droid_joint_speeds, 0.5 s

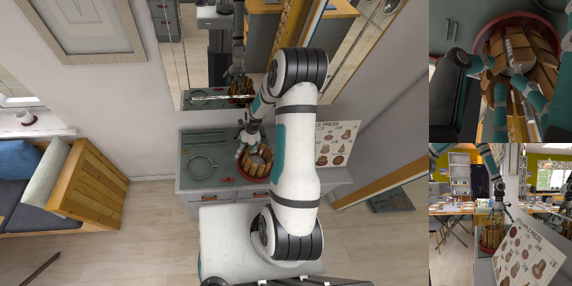R joints 5 44 112 -6 26 122, 528 -54 172, -3 -4 -100, -53 -85 5, 31, tips 0 -24 147, 101 -33 139, 13 18 146, -14 19 146, -100 -32 139. Torso joints 929. Base. Camera 14 180 1017, 55 -5 -83, -9 -100 0

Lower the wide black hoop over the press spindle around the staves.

[-0.08, 0.18, -0.53, 0.09, 0.33, -1.12, 0.77, 0.000, 0.000, 0.000, 0.007, -0.002, -0.006, 0.000, 0.000, 0.000, 0.000, 0.000, 0.000, -0.017, -0.006, -0.013, 0.000, 0.000, 0.000, 0.000]
